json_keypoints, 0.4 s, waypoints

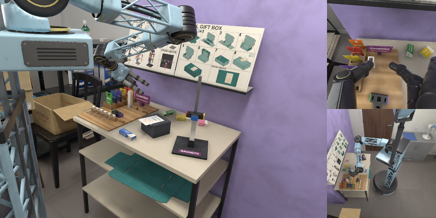R 456 560 175, 62 33 -71, 48 -88 2, 42, tips 0 -34 175, 30 125 157, 0 31 178, -30 124 157. Base. Camera 111 -693 552, 39 84 -37, 92 -39 7
{"arm": {"points": [381.4, 521.3, 261.3, 440.9, 587.4, 174.9, 470.6, 533.4, 176.1], "thumb": [0.0, -33.6, 175.4], "index": [30.3, 124.7, 157.0], "middle": [0.0, 31.3, 177.7], "ring": [-30.3, 124.4, 157.1]}, "base": [0.0, 0.0, 0.000]}

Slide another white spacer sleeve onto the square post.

{"arm": {"points": [358.7, 554.5, 242.4, 417.9, 621.3, 156.3, 448.0, 566.9, 157.3], "thumb": [0.0, -33.9, 175.3], "index": [30.3, 124.4, 157.0], "middle": [0.0, 31.1, 177.8]}}
